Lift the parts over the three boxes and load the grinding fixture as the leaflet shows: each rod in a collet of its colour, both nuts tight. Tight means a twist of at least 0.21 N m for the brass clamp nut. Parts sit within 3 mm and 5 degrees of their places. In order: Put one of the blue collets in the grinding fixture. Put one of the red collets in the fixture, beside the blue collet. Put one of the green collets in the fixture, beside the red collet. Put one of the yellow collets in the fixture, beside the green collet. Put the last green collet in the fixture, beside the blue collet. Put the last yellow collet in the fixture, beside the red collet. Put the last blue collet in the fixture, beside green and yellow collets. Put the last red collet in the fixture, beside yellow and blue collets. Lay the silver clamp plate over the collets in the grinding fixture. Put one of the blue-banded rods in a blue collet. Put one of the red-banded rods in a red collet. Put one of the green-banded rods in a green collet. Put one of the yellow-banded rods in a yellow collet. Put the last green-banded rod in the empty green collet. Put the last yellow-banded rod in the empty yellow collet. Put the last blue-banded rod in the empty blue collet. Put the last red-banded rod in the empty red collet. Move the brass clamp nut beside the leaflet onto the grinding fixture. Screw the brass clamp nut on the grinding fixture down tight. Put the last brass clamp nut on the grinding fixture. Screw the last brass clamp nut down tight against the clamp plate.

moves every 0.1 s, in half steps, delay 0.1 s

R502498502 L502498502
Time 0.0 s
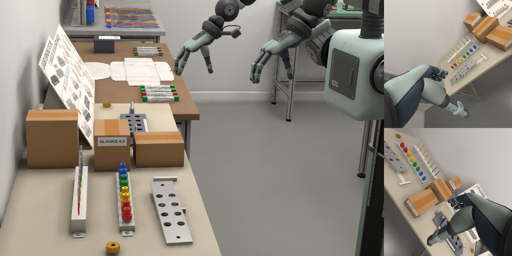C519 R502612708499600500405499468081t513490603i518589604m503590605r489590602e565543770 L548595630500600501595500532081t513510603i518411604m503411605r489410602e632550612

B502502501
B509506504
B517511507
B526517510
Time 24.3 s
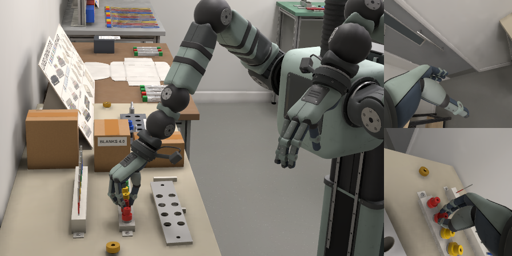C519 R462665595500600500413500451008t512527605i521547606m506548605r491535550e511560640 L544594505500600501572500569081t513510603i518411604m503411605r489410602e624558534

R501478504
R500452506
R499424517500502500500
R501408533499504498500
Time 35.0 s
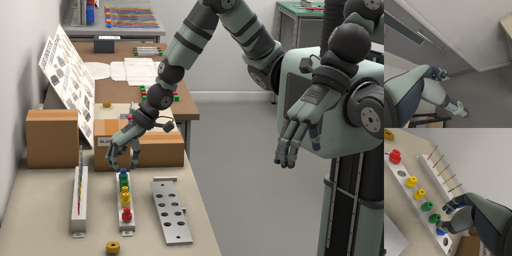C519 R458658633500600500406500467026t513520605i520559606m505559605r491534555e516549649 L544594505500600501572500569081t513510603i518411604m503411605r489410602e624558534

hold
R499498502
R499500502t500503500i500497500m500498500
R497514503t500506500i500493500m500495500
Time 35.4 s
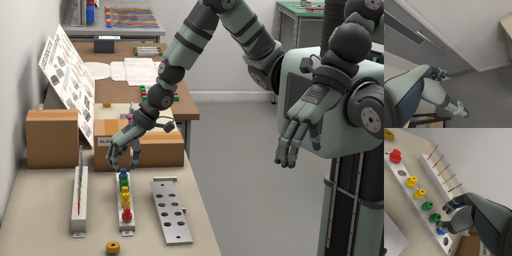C519 R458657633500600500406500467026t513520605i520559606m505559605r491534555e516549649 L544594505500600501572500569081t513510603i518411604m503411605r489410602e624558534

R497526503
R497532503t500505500i500493500m500495500
R497528503t500505500i500493500m500495500
R499516502t500505500i500493500m500495500
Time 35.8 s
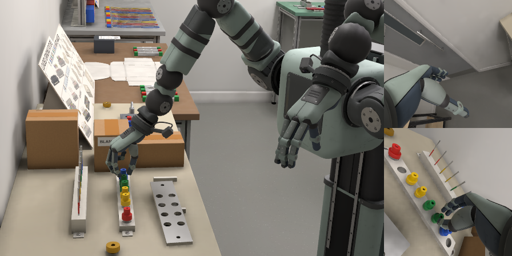C519 R457662633500600500406500467014t513526605i520552606m505554605r491534555e512553648 L544594505500600501572500569081t513510603i518411604m503411605r489410602e624558534

Rt500500499i500498499m500495500
Rt500500499m500495500
Rm500495500
Rm500494500
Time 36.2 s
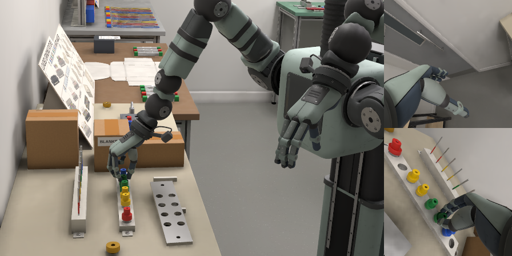C519 R457664633500600500406500467010t512526605i520549606m505548606r491534555e511554648 L544594505500600501572500569081t513510603i518411604m503411605r489410602e624558534

Rt501505499i500497499m500499499
R499500504t501510498i499495499m500498498r500500498
Rt501508498i500497499m500500498
Ri499497499r500500497
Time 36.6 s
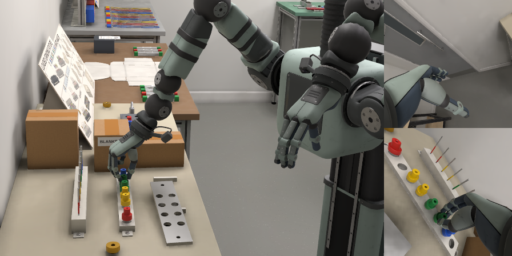C519 R457664633500600500406500467009t513526605i520548605m505546606r491534555e511554648 L544594505500600501572500569081t513510603i518411604m503411605r489410602e624558534

Rt500506499i499496499m500498499
Rt500505499r500500498
hold
hold
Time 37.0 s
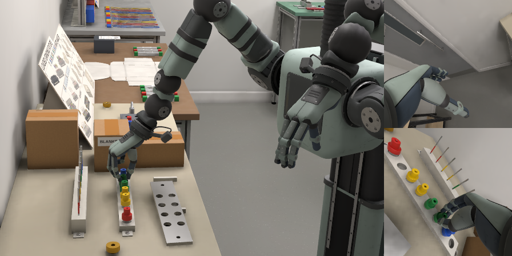C519 R457664633500600500406500467009t512527605i520549606m505547605r491534552e511554648 L544594505500600501572500569081t513510603i518411604m503411605r489410602e624558534

Rr500501498
hold
hold
R501476504
R500450506
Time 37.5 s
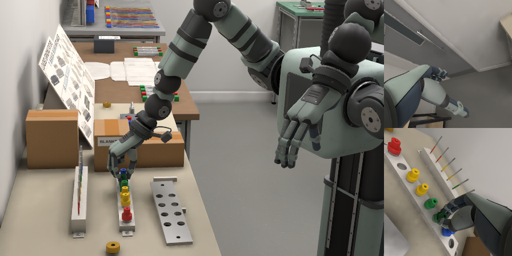C519 R457664633500600500406500467009t512526605i520548606m505547605r491535550e511554648 L544594505500600501572500569081t513510603i518411604m503411605r489410602e624558534

R500426515500502500500
R500410527
R498402538500504500500t501507498
R497402549500506500500i499495498
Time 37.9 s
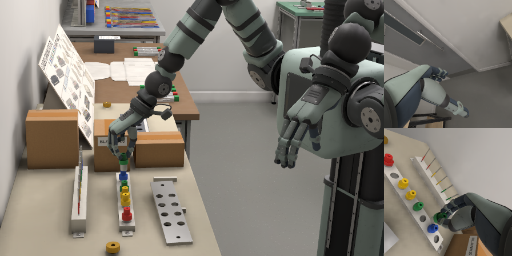C519 R456648637500600500405500468009t512526605i520549606m505547605r491535550e519545653 L544594505500600501572500569081t513510603i518411604m503411605r489410602e624558534

R496416566t501508498m500497499r500500499
R495434583499506498500
R493460598499514498500
R494480608500522500500r500501499
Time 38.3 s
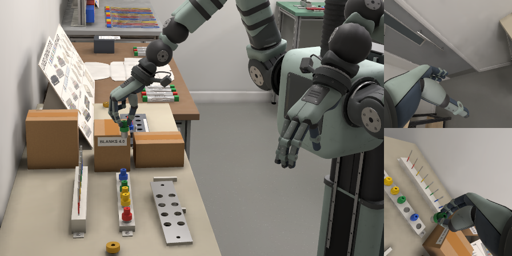C519 R456631652500600500404500473008t512527605i520548606m505547605r491535549e528535666 L544594505500600501572500569081t513510603i518411604m503411605r489410602e624558534

R494494610500522500500e498496538
R494500610500518500500e491502519
R494500610500516500500e484506501
R495498612502518499500e474510491
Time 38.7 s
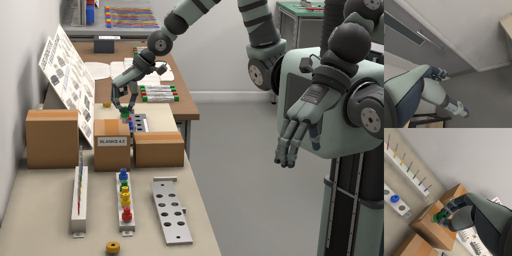C519 R454630675500600499401500488008t512527605i520548606m505547605r491536548e529534674 L544594505500600501572500569081t513510603i518411604m503411605r489410602e624558534

R493498612502518499500e467516493
R494500610501516502500e459518501
R494500610501516502500e464514525
R495498612500516500500e473510550
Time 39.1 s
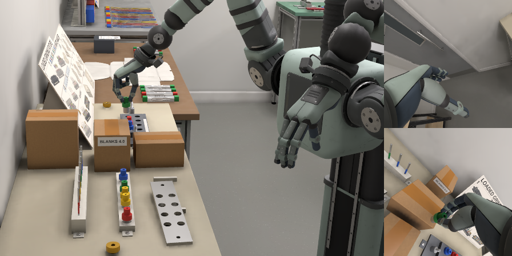C519 R453630698500600500400500500008t512527605i520548606m505547605r491536548e522536674 L544594505500600501572500569081t513510603i518411604m503411605r489410602e624558534

R495498614500518500500e475512559
R495498612500518500500e469518544
R494504610502520499500e464524542
R496512607502522499500e469524551
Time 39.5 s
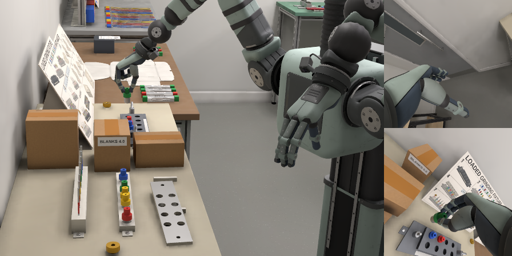C519 R451630722500600500401500513008t512527605i520548606m505547605r491536548e516539685 L544594506500600501572500569081t513510603i518411604m503411605r489410602e624558534

R496524603501518502500e471528565
R496538601501512502500
R496552595500510500500
R498562586500510500500
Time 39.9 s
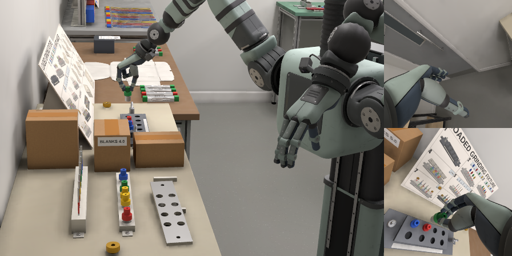C519 R450637744500600500403500525008t512527605i520548606m505547605r491536548e510545698 L544594505500600501572500569081t513510603i518411604m503411605r489410602e624558534

R498566573501510502500
R499566561502510501500
R502556535
R502542514
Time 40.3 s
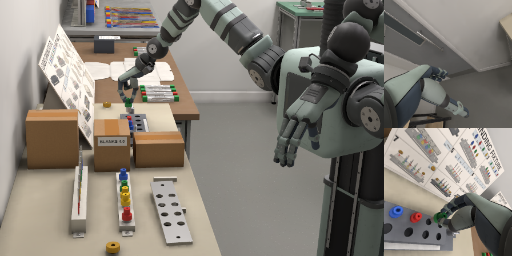C519 R449652759500600500405500531008t512527605i520548606m505547605r491536548e504556712 L543594506500600501572500569081t513510603i518411604m503411605r489410602e624558534

R502522501
R504506499
hold
hold
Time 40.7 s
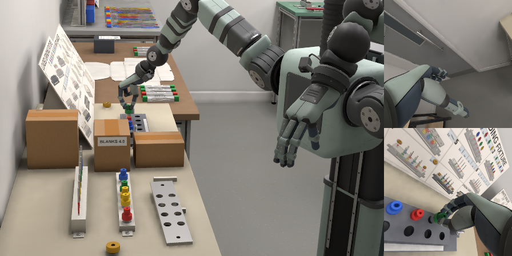C519 R449656760500600500405500531008t512527605i520548606m505547605r491536548e502560715 L543594506500600501572500569081t513510603i518411604m503411605r489410602e624558534

hold
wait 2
R503496497
hold
hold
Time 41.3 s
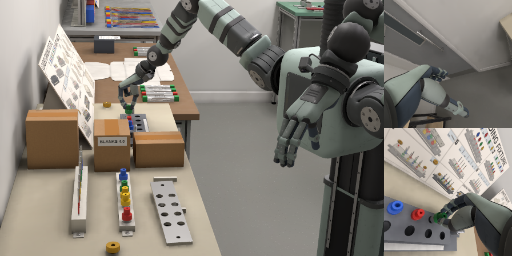C519 R449656760500600500405500531008t512527605i520548606m505547605r491536548e502560715 L543594506500600501572500569081t513510603i518411604m503411605r489410602e624558534

hold
R502506501
R501514502
R501516502
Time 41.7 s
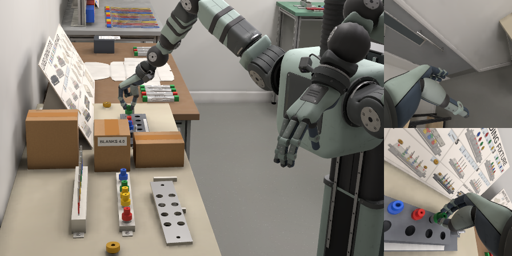C519 R449657760500600500405500531008t512527605i520548606m505547605r491536548e502561715 L543594505500600501572500569081t513510603i518411604m503411605r489410602e624558534

R502514501
hold
R502500499
hold
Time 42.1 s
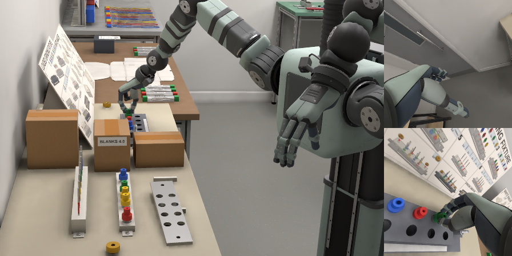C519 R449660760500600500405500531008t512527605i520548606m505547605r491536548e501563716 L543594506500600501572500569081t513510603i518411604m503411605r489410602e624558534

hold
R504510499
R504518499
R502514501
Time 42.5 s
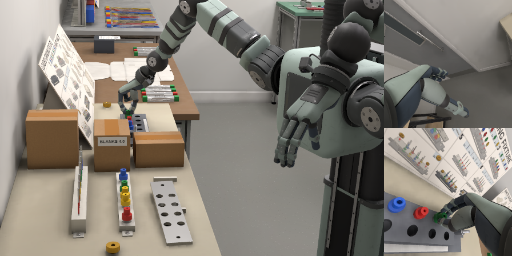C519 R449661760500600500405500531008t512527605i520548606m505547605r491536548e501563716 L543594505500600501572500569081t513510603i518411604m503411605r489410602e624558534

R502504501
hold
hold
Rt501506498i499496498m500498499
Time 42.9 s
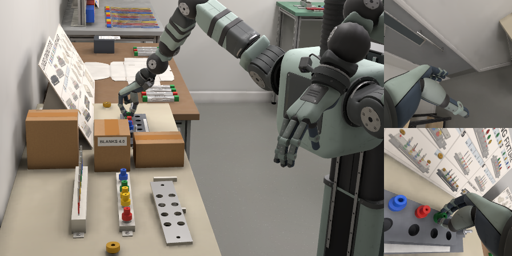C519 R449663760500600500405500531008t512527605i520548606m505547605r491536548e501564717 L543594505500600501572500569081t513510603i518411604m503411605r489410602e624558534

Rt500502500i500499500m500499500
Rt500499500i500501500m500501500
hold
Rt500499500i500501500m500501500
Ri500501500m500502500
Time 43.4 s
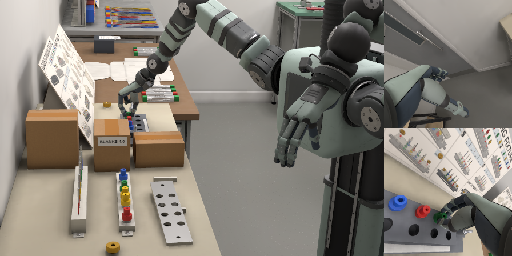C519 R449663760500600500405500531011t512525605i520550606m505548606r491536548e501564717 L543594505500600501572500569081t513510603i518411604m503411605r489410602e624558534

Rt500497500i500503500m500503500
Rt500494500i500507500m500509500r500499502
Rt500494500i500508500m500510500r500499504
Rt500497500r500499505
Rr500499504
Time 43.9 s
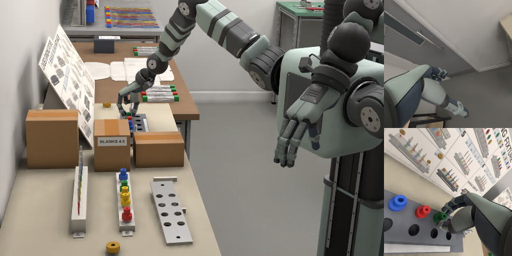C519 R449663760500600500405500531023t512520605i520556606m505555605r491535550e501564717 L543594505500600501572500569081t513510603i518411604m503411605r489410602e624558534

Rt500501500r500499503
Rr500499502
hold
Rr500500501
hold
R502496499
R503478495
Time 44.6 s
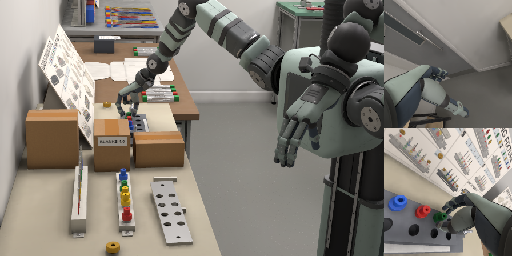C519 R449663760500600500405500531026t512520605i520559606m505559606r491534555e501564717 L543594505500600501572500569081t513510603i518411604m503411605r489410602e624558534

R504458484498500501500
R506454455498494501500
R508458425500488500500
R509458408500486500500
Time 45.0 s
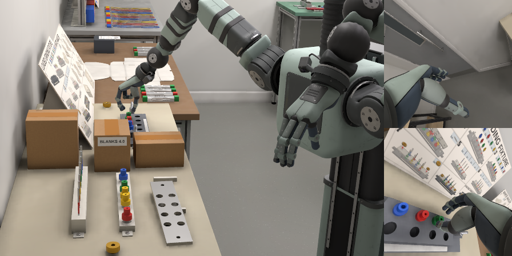C519 R449656755500600499405500530026t512520605i520559606m505559606r491534555e502559713 L543594506500600500572500569081t513510603i518411604m503411605r489410602e624558534

R509456402500486500500
R510456397500484500500
R511458399500484500500
R511460399500484500500
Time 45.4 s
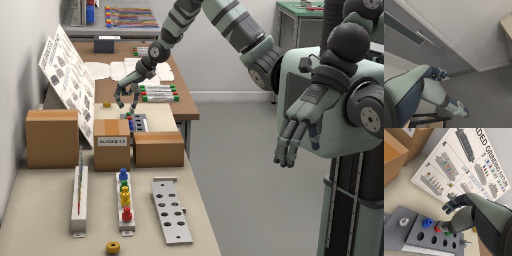C519 R451647735500600500402499519026t512520605i520559606m505559606r491534555e506549698 L543594505500600501572500569081t513510603i518411604m503411605r489410602e624558534

R509464400498482499500
R509474395498482499500
R509488393500486500500
R504496393500486500500
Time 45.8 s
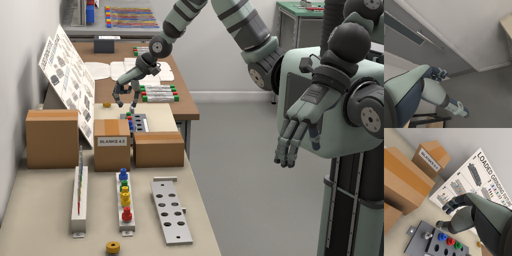C519 R452640713500600500400500507026t512520605i520559606m505559606r491534555e512542684 L544594505500600501572500569081t513510603i518411604m503411605r489410602e624558534

R502498391500484500500
R501498394498484499500
R503500395498484499500
R505500394500484500500
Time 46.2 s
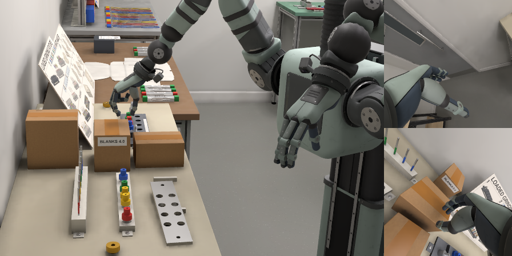C519 R453640692500600500400500497026t512520605i520559606m505559606r491534555e516541669 L543594505500600501572500569081t513510603i518411604m503411605r489410602e624558534

R509500393500484500500
R515500394498484501500
R520504394498486501500
R518514395500484500500e525504470
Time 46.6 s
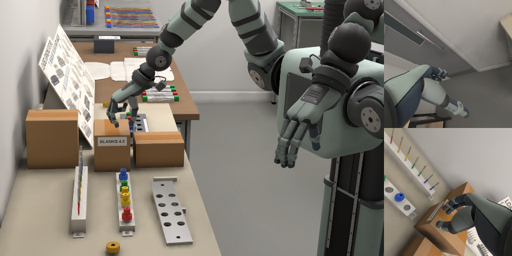C519 R455640666500600500401500484026t512520605i520559606m505559606r491534555e522542655 L544594505500600501572500569081t513510603i518411604m503411605r489410602e624558534

R514522398500482500500e506498500
R511526401498484501500e490500509
R509528400498484501500e484510494
R511530399498484501500e481518485
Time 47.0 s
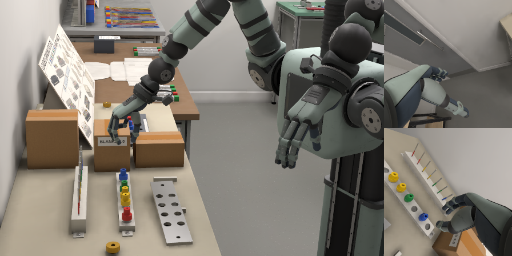C519 R458644643500600500404500472026t512520605i520559606m505559606r491534555e525542652 L544594505500600501572500569081t513510603i518411604m503411605r489410602e624558534

R512530399500484500500e479522483
R511528409500486500500e477524484
R509528424498488501500e473526485
R505532453498492501500e468526490
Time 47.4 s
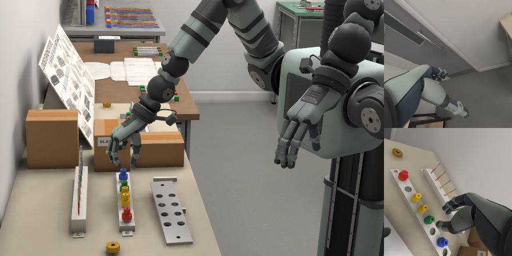C519 R460651621500600500408500462026t512520605i520559606m505559606r491534555e521546648 L544595505500600501572500569081t513510603i518411604m503411605r489410602e624558534

R502536479e472526489
R501524496e483518492
hold
hold
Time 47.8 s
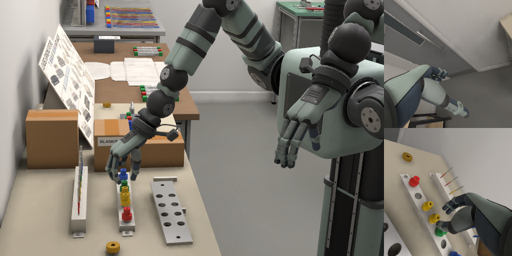C519 R460657614500600500409500458026t512520605i520559606m505559606r491534555e516551646 L543594505500600501572500569081t513510603i518411604m503411605r489410602e624558534

R503498503
hold
hold
R499500504
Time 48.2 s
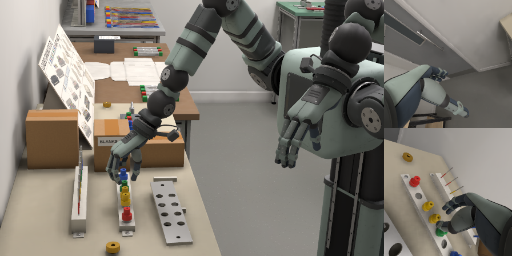C519 R461657614500600500409500458026t512520605i520559606m505559606r491534555e516551646 L544594505500600501572500569081t513510603i518411604m503411605r489410602e624558534

R498500507
hold
hold
hold
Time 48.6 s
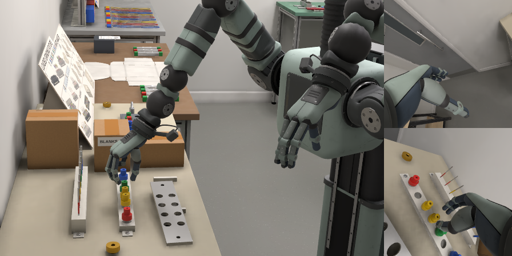C519 R460657615500600500409500458026t512520605i520559606m505559606r491534555e516551647 L544594505500600501572500569081t513510603i518411604m503411605r489410602e624558534

R501514502t500505500i500495500m500496500
R500528500t500507500i500494500m500494500
R498532501i500494500
R500528500t500506500i500494500m500494500
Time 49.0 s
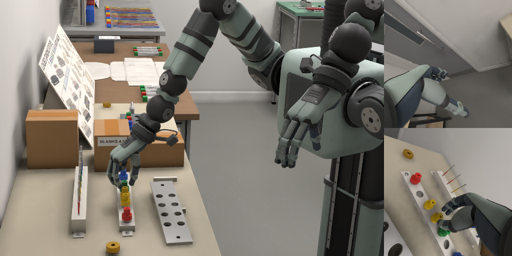C519 R460660615500600500409500458019t512523605i520555606m505556606r491534555e514553646 L544594505500600501572500569081t513510603i518411604m503411605r489410602e624558534

R501516502t500506500i500494500m500494500
R501504502t500506500i500494500m500494500
Rt500501499i500498499m500494499
Rt501506498i499497499m500498499
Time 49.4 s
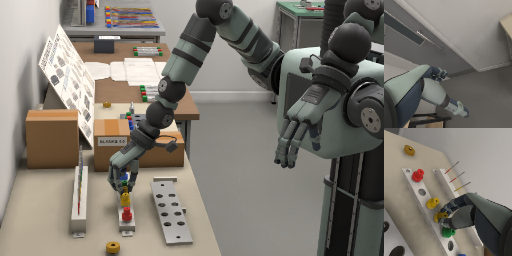C519 R460664614500600500409500458009t512528606i521550606m505550606r491534555e512556644 L544594505500600501572500569081t513510603i518411604m503411605r489410602e624558534

Rt501511496i499496498m500497498r500500498
hold
Ri499495498r500500497
hold
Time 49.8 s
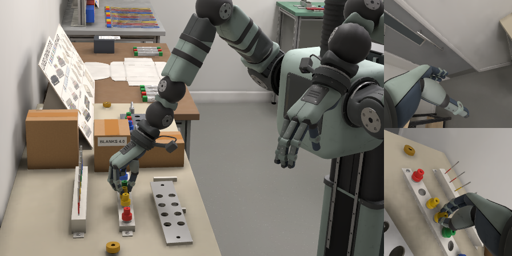C519 R460664614500600500409500458007t512529605i521549606m506549606r491534554e512556644 L544594505500600501572500569081t513510603i518411604m503411605r489410602e624558534

hold
R501478502m499496498r500500498
R501454504
R501430516500502500500
R499414532500504500500r500501498
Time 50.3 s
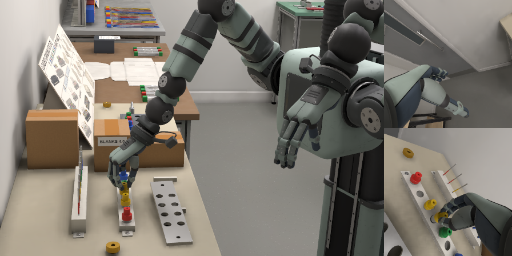C519 R460660614500600500409500458007t512529605i521549605m505549605r491534551e514553646 L543594505500600501572500569081t513510603i518411604m503411605r489410602e624558534

R498406542500506500500
R496408551500506500500
R494416564500508500500
R493430577500510500500r500501499
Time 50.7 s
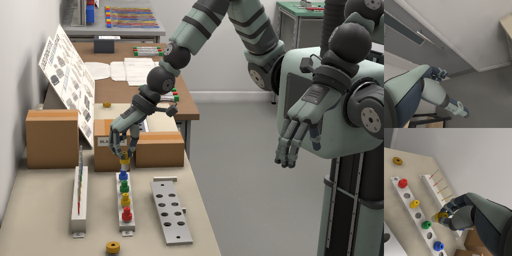C519 R459641622500600500408500462007t512529605i521549605m505549605r491535549e523541656 L544594505500600501572500569081t513510603i518411604m503411605r489410602e624558534

R493454591500512500500
R492474602500514500500
R491488607500516500500
R491496607500516500500
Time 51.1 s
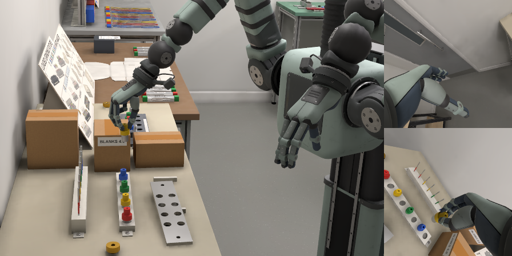C519 R458631641500600499405499470007t512529605i521549605m505549605r491536548e529534670 L544594505500600501572500569081t513510603i518411604m503411605r489410602e624558534

R490498609502516499500
R489500607502516499500
R489500605500514500500e495500535
R487500608500514500500e494502508
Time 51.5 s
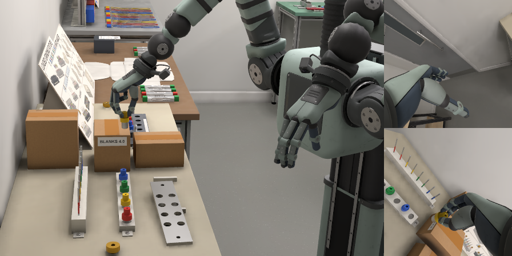C519 R456630661500600500402500480007t512529605i521549605m505549605r491536548e528533681 L544594505500600501572500569081t513510603i518411604m503411605r489410602e624558534

R489498607500516500500e491504490
R491498605500516500500e483508486
R493498606502516499500e475510486
R496498607502516499500e468514489
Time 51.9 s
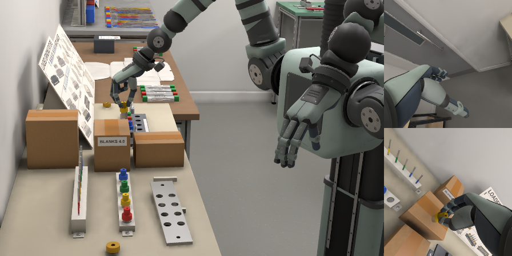C519 R453630686500600499400500493007t512529605i521549605m505549605r491536548e527534682 L544594505500600501572500569081t513510603i518411604m503411605r489410602e624558534

R498498609500516500500e461518495
R498500609500516500500e454524501
R498500609501516502500e457524518
R495498606501514502500e468520542
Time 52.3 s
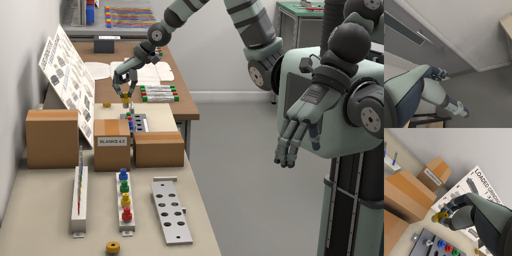C519 R452630709500600500400500505007t512529605i521549605m505549605r491536548e519537681 L544594505500600501572500569081t513510603i518411604m503411605r489410602e624558534

R496498607500514500500
R496502607500516500500
R495512606500516500500
R493522604500516500500
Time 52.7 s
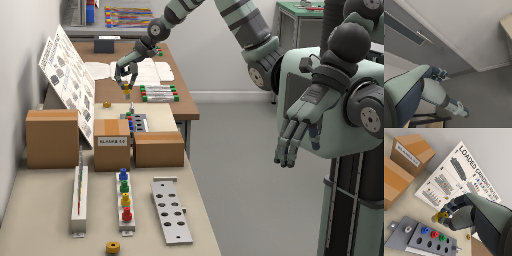C519 R450631731500600500401500516007t512529605i521549605m505549605r491536548e514541692 L544594505500600501572500569081t513510603i518411604m503411605r489410602e624558534

R493534598501514502500
R494544593502514501500
R497550590502514501500
R496556587500514500500
